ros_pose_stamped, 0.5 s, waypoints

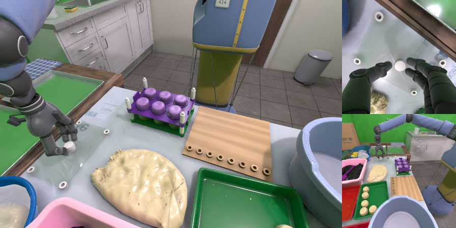R 923 -495 52, 0 0 -100, -91 -42 -1, 34, tips 0 -29 177, 15 28 179, -15 27 178. Camera 1119 -44 520, -66 -20 -72, -27 96 -2
pose: {position: {x: 0.9227, y: -0.4950, z: 0.0518}, orientation: {x: -0.843, y: 0.537, z: -0.001, w: 0.003}}
gripper: {position: 0.0342}
thumb: {thumb_x: 0.0000, thumb_y: -0.0292, thumb_z: 0.1772}
index: {index_x: 0.0152, index_y: 0.0277, index_z: 0.1785}
middle: {middle_x: -0.0152, middle_y: 0.0273, middle_z: 0.1784}

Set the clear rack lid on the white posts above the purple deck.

pose: {position: {x: 0.9225, y: -0.4944, z: 0.0375}, orientation: {x: -0.843, y: 0.537, z: -0.002, w: 0.003}}
gripper: {position: 0.0169}
thumb: {thumb_x: 0.0000, thumb_y: -0.0213, thumb_z: 0.1767}
index: {index_x: 0.0152, index_y: 0.0198, index_z: 0.1781}
middle: {middle_x: -0.0152, middle_y: 0.0200, middle_z: 0.1780}
